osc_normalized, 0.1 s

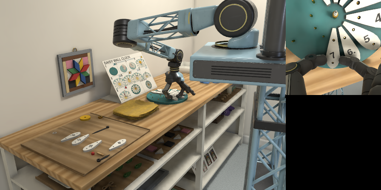R 425 -508 29, -1 -2 -100, -70 -72 2, 27, tips 0 -27 158, 30 122 159, 0 23 161, -30 126 156. Base. Camera 4 1023 583, 37 -87 -32, -93 -38 -3

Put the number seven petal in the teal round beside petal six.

[0.000, 0.000, 0.000, 0.000, 0.000, 0.000, 0.60, 0.000, -0.007, -0.001, 0.000, 0.000, 0.000, 0.000, 0.007, 0.000, 0.000, 0.000, 0.000, 0.000, 0.000, 0.000]
